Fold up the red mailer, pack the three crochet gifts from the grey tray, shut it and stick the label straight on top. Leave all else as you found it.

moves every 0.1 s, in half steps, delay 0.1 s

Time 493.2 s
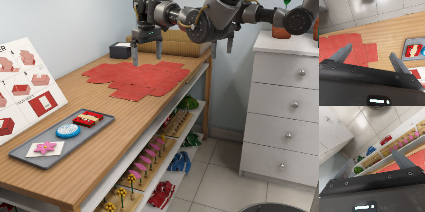C526 R569598581500600500427500432110e630550534 L486588528500600500427500432110e532540466

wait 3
Re495500492
hold
Re489498491
hold
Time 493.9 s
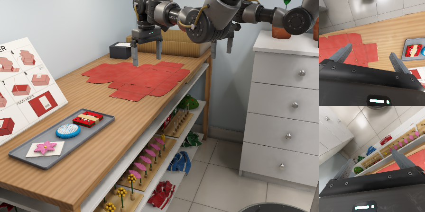C526 R569598581500600500427500432110e630550533 L486588528500600500427500432110e532540466

Re485496496
hold
R521482490e493504477
R553456472e504514441
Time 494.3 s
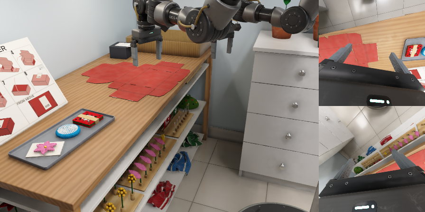C526 R569598581500600500427500432110e628549532 L486588528500600500427500432110e532540466

R559456470
R536476482
hold
hold
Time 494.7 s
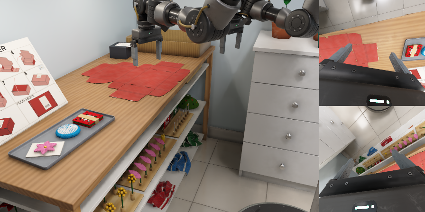C526 R578591577500600500427500432110e629552523 L486587528500600500427500432110e532540466

hold
hold
hold
R502496496
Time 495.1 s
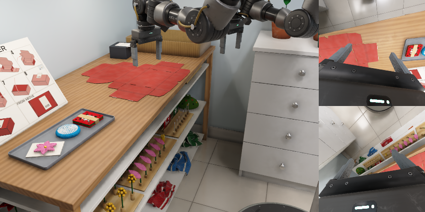C526 R578591577500600500427500432110e628552523 L485588528500600500427500432110e532540466

hold
hold
hold
B500500496
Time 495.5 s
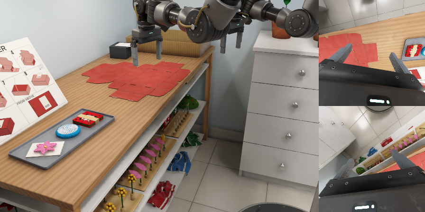C526 R578591576500600500427500432110e628552523 L486588528500600500427500432110e532540466

B500500484
B500500468
R504500502 L504498504 B500500453
B500500442
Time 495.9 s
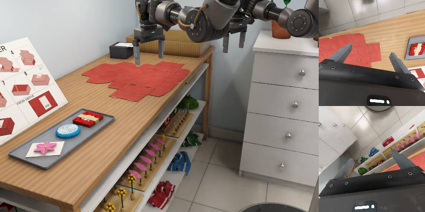C526 R584590578500600500424500435110e632552523 L489588534500600500424500435110e532540470

R506500501 B500500433
L502500502 B500500428
B500500428
B500500431
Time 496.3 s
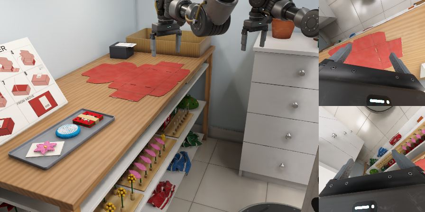C526 R609591584500600500413500451110e645552520 L507588559500600500413500451110e537540487

B500500438
B500500448
R498500500 L498500498 B500500462
B500500477
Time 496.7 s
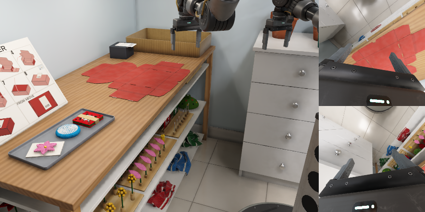C526 R634591584500600500405500468110e657552514 L529588579500600500405500468110e545540503

L496500496 B501500491
R494500499 L494500497 B507500499
R496500500 L496500498 B517500501
B527500500
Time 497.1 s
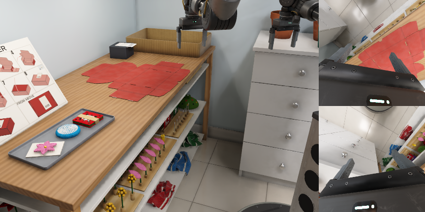C526 R639590584500600500404500472110e659552514 L534587583500600500404500472110e547540507

B537500500
B546500500
B554500499
B559500499
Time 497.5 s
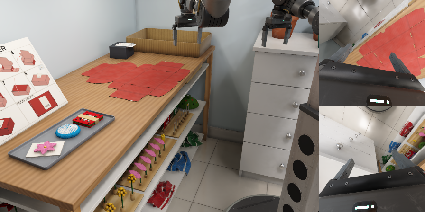C526 R635590599500600500404500472110e655552529 L530587597500600500404500472110e543540521

B565500499
B567500499
B569500499
B569500499
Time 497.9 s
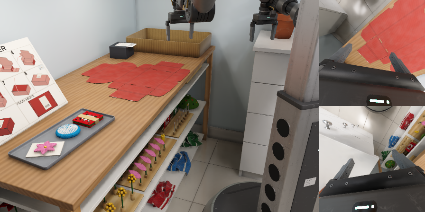C526 R627590625500600500404500472110e648552554 L523587623500600500404500472110e535540547

B567500499
B562500499
B557500499
B549500499
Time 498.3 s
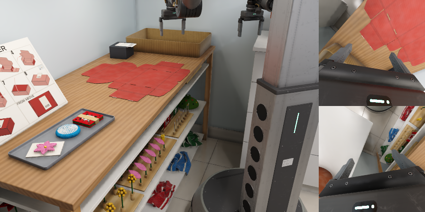C526 R620591653500600500404500472110e640552582 L515588652500600500404500472110e528540575

B542500499
B532500499
B522500500
B511500500
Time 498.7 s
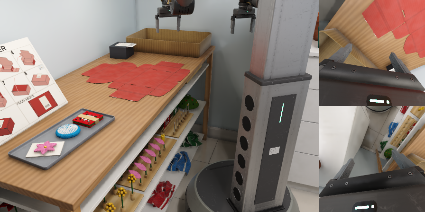C526 R615591671500600500404500473110e635552599 L510588670500600500404500473110e523540593

B503500503
B499500511
B499500523
R496500500 B500500534
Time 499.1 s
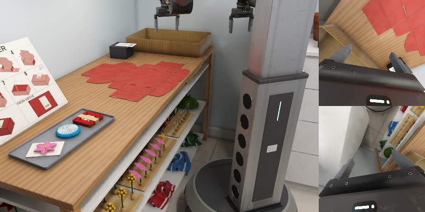C526 R613591673500600500404500472110e634552602 L508587671500600500404500472110e522540594

L494504501 B500500544
B500500553
B500500562
R500498496 B500500568
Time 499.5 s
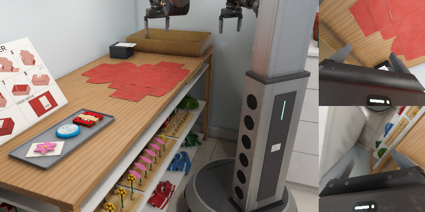C526 R596591674500600500408500460110e626552606 L492588658500600500408500460110e515540584

L500498498 B500500573
B500500578
R498500500 L498500500 B500500579
B500500581
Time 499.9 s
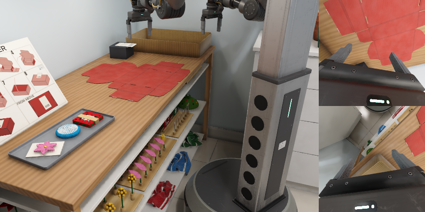C526 R568591670500600500419500441110e611552611 L470588633500600500419500441110e508540566

B500500579
L502498498 B500500577
B500500571
B500500566
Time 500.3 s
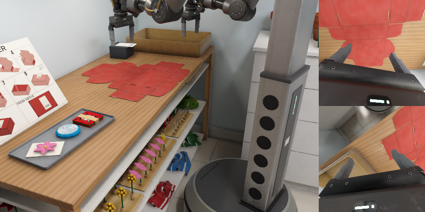C526 R538591659500600500435500424110e595552612 L452588600500600500435500424110e505540544

B500500559
R502500502 B500500551
L502500502 B500500541
B500500530
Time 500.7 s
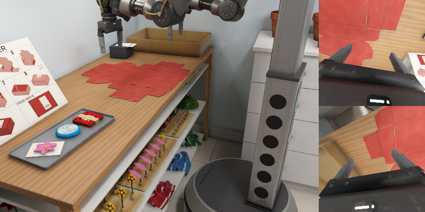C526 R518591646500600500450500413110e582552610 L444588572500600500450500413110e506540527

R502500502 L500500504 B500500519
B500500509
R502500504 L500498504
hold
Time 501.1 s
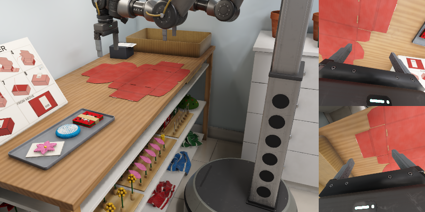C526 R512591641500600500456500410110e578552609 L442588563500600500456500410110e507540521

hold
hold
hold
hold
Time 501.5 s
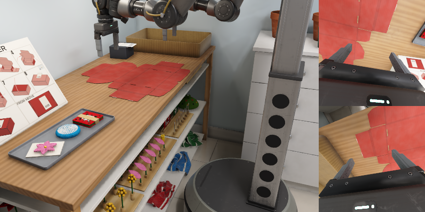C526 R512591641500600500455500410110e578552609 L442588563500600500456500410110e507540521

L496496504500504504500
L489488513499512508500
L480480522500522516500
L471472533498532522500
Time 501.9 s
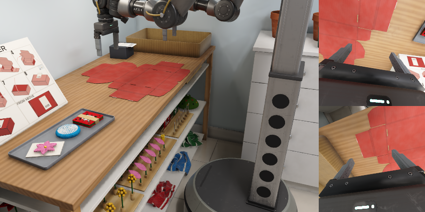C526 R512591641500600500455500410110e578552609 L441587564497600500452499412110e507540521

L466464544497542528500
L464454558498552534500
L467446572496562539500
L477442587494572541500
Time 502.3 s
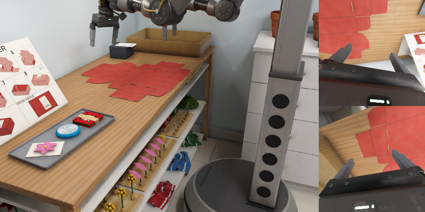C526 R512591641500600500455500410110e578552609 L435580573478598502431486429110e504538521

L488440598491580545500
L506442608489590545500
L526450612485596546500
L541470604485594544500e462476484
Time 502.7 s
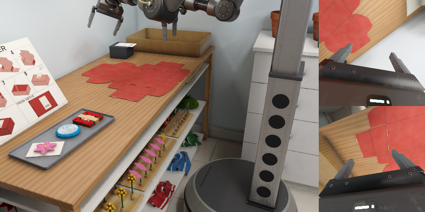C526 R512591641500600500455500410110e578552609 L432568592454587515412458476110e499534520

L552500587488588537500e457472474
L561532562487586528500e454470469
L576560534480586518500e456470466
L587584501475586509500e456468464
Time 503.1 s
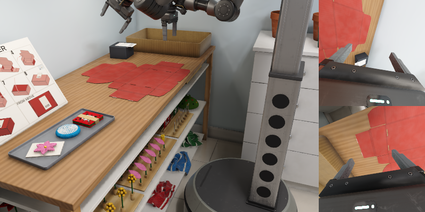C526 R512591642500600500455500410110e578552609 L442566611448576538431436534110e490529516

L593606464468584499500e458466462
L592622420463578490500e457462458
L587626376456572483500e459460458
L574606363458562480500e460456466
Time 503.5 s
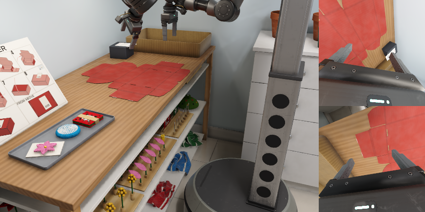C526 R512591642500600500455500410110e578552609 L461587605471585545467447578110e482522509

L553564396466554486500e461446490
L530522444477548494500e462436516
L515502468484544500500e463430530
L504500465484540502500e467432530
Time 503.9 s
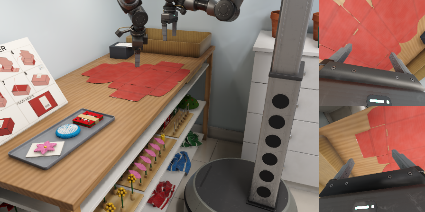C526 R512590641500600500455500410110e578552609 L472601584494595530499470595110e474512506

L495500454482536502500e473432525
L488498443482532502500e476436521
L479496438482528502500e480438516
L475496436482524500500e483446512
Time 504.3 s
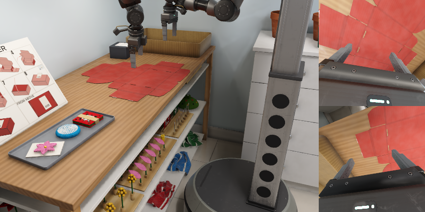C526 R512591642500600500455500410110e578552609 L471601576498598520524481595110e468498511

L473494438482520500500e485448514
L474492440484516500500e487452511
L474490446486512501500e491460507
L477490454488510501500e493466507
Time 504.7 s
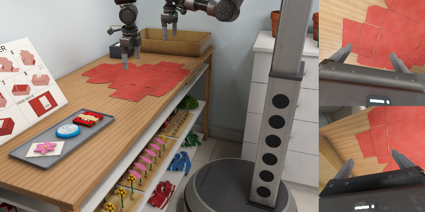C526 R512591642500600500455500410110e578552609 L466600563500600508538492592110e465488513

L482492462488508499500e497474506
L485492473e497480506
L490494485496502500500
L497498492
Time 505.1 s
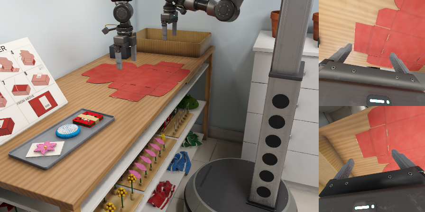C526 R512590641500600500455500410110e578552609 L462598555500600501543499590110e464482514

L500498498498500500500
hold
L500500500
hold
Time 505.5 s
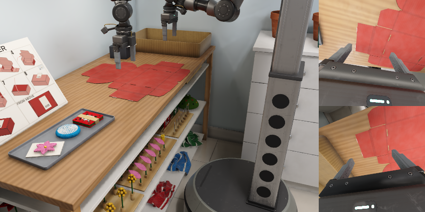C526 R512591641500600500455500410110e578552609 L461598554500600500544500590110e463481514

hold
R494498501502498502500
R484492502504492504500
R470486501507484507500
R458480500509478511500
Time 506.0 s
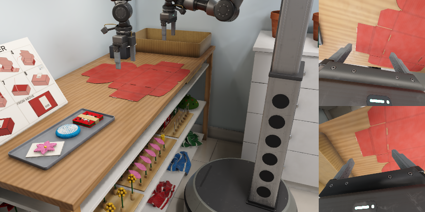C526 R510590642498600502459501409110e578552609 L461598554500600500543500590110e463481514

R444474500514472515500
R433468497518464518500
R425464490520456520500
R420460482522450522500e486488540
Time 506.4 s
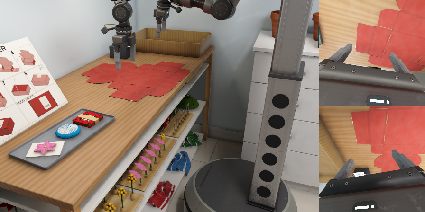C526 R498584641486598511480508402110e575550614 L461598554500600500543500590110e463481514

R415458475524444522500e487486546
R414458465526438521500
R416460453530430521500
R423466442532424519500
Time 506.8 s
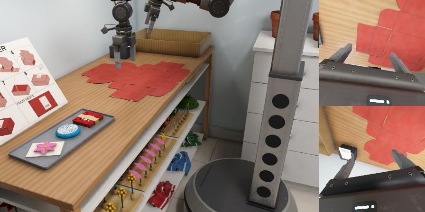C526 R481576635466592519517526405110e571547622 L461598554500600500543500590110e464481514

R437476434534420514500
R450488429534416513500e482474556
R468506427535414508500
R488524429536412502500
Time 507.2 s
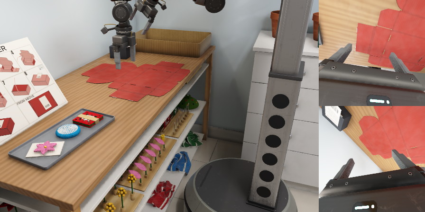C526 R468572622448584515560549437110e566542634 L461598554500600500543500590110e464481514

R512544438536412496500e486464560
R533560448533412490500e486460562
R548570463531414485500e486456562
R562574473528418481500e482452556
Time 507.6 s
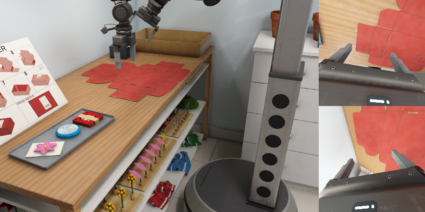C526 R471581610445583503583555496110e563535646 L461598554500600500543500590110e464481514

R565572483524424481500e477448553
R561562489518432482500e471444545
R553548492514440482500e462438536
R544534497510448483500e457434527
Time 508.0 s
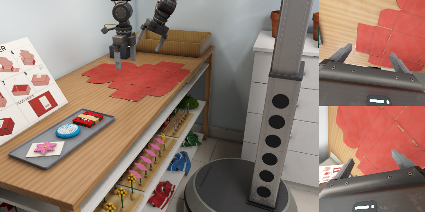C526 R484595607457590492578542547110e559525657 L461598554500600500543500590110e464481514

R539526508508454483500e454430519
R534520520508460483500e456428517
R534514533508464483500e455428513
R535512547510468483500e461430512
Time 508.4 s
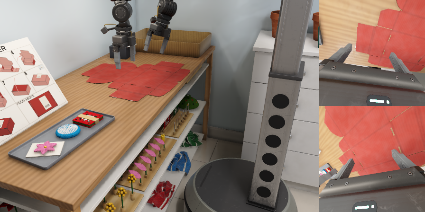C526 R491600609471595487563530572110e550511661 L461598554500600500543500590110e464481514

R535508561512474483500e467432510
R532504569512478483500e471434507
R530498573510482483500e475438507
R528494573510484483500e479444506
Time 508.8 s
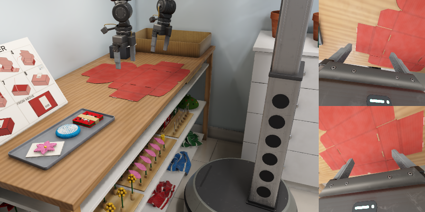C526 R498602622484598491552516584110e544497664 L461598554500600500543500590110e464481514

R524490572510488485500e482450504
R521490566511490487500e486458501
R518488558509492487500e488464499
R515488551507494489500e490468501
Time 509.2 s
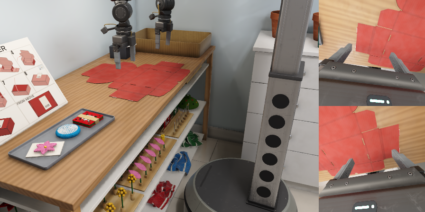C526 R503600636495600496546506589110e540487665 L461598554500600500543500590110e464481514

R512488541505498493500e494472503
R509492529504498496500e496482502
R506496515e496490498
Re498498498
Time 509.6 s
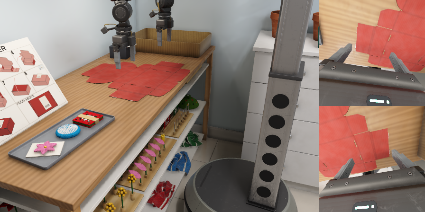C526 R505598643499600500543501590110e539481666 L461598554500600500543500590110e464481514

R500498500
hold
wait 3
R498500500
hold
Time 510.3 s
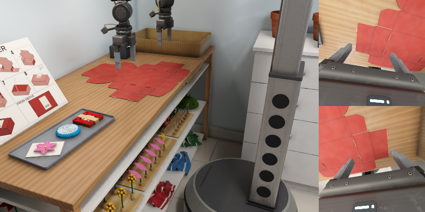C526 R505598644500600500543500590110e539481666 L461598554500600500543500590110e464481514

hold
R500500500
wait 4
Re498502502 Le498502496
hold
Re500502504 L500498500e496502496
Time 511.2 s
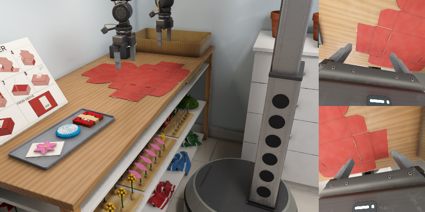C526 R505598644499600500543500590110e539481666 L461598554500600500543500590110e463481514

Re500502504 Le496500496
Re501506506 Le495504494
R500496500e501504506 Le495504494
Re503506506 Le495504494
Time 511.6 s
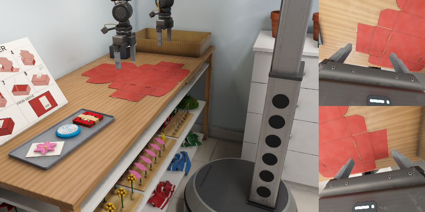C526 R505598644500600500543500590110e539482667 L461598554500600500543500590110e463482513

Re503506506 Le495504494
Re501508506 Le495506492
Re501508508 Le495506492
R500500500500500498500e503510508 Le495506492
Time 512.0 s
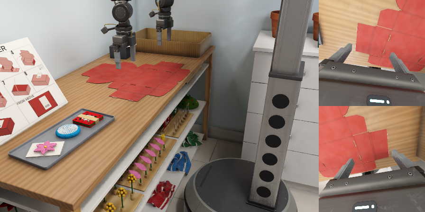C526 R505598644499600500543500590110e539483668 L462598554500600500543500590110e462483512

Re503510508 Le497508490
Re505508508 L500498500e497508490
Re505508508 Le497508490
Re505510508 Le497510492
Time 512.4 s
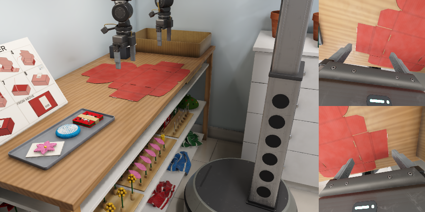C526 R505598644500600500544500590110e540485670 L461598554500600500543500590110e461485510

Re507510507 Le499510490
Re507510507 Le499510490
R502500500e507510505 Le499512490
Re507508505 Le501508492
